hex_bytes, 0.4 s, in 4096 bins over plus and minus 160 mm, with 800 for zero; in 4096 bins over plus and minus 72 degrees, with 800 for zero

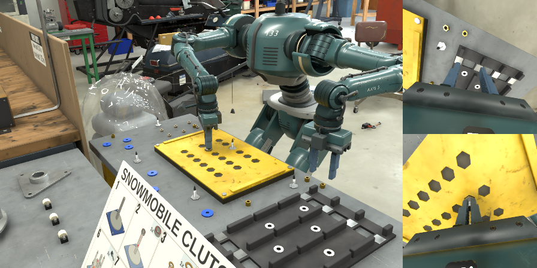R -2 541 1148, -1 100 0, -16 0 99, 6. L 293 490 848, -1 100 0, 68 1 -73, 44. Base. Camera 585, -2 40 92, 100 5 0

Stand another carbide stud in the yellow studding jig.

7FD7FF84C800800800FFF800800800800800800992800800800
